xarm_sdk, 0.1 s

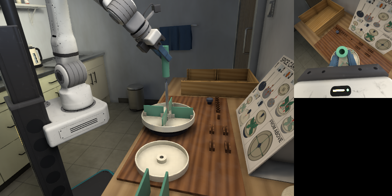R 281 -386 304, 65 -16 -74, -23 -97 0, 25. Base. Camera -226 -860 428, 60 71 -38, 74 -67 -8
arm.set_servo_cartesian([281.3, -386.0, 303.6, 179.7, -42.0, -13.1])
arm.set_gripper_position(197)
base.move(0.0, 0.0, 0.0)

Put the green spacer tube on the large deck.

arm.set_servo_cartesian([281.8, -386.4, 302.1, 179.7, -42.0, -13.1])
arm.set_gripper_position(0)
base.move(0.1, 0.0, 0.0)
